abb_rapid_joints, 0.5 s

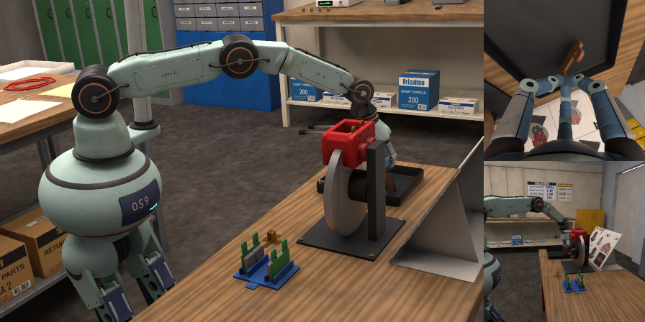R joints -41 72 42 -5 43 3, 559 513 84, 23 21 -95, 71 63 31, 0, tips 0 -9 146, 6 5 145, -4 5 144. Torso joints 300. Base. Camera 1156 -985 749, -56 75 -36, 82 56 -10
MoveAbsJ [-41.4,72.0,42.5,-5.4,42.8,2.6], vmax, fine, tool0;
g_MoveTo 0.0;
Set_thumb [0.0,-9.5,145.6];
Set_index [5.9,5.0,144.7];
Set_middle [-4.0,5.2,144.2];
Set_torso [300.2];
Set_base [0.0,0.0,0.0];

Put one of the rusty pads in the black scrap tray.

MoveAbsJ [-41.3,72.3,42.4,-5.2,42.8,1.9], vmax, fine, tool0;
g_MoveTo 8.8;
Set_thumb [0.0,-15.0,146.3];
Set_index [10.8,7.5,145.4];
Set_middle [-9.0,7.7,144.9];
Set_base [-0.2,0.0,0.0];
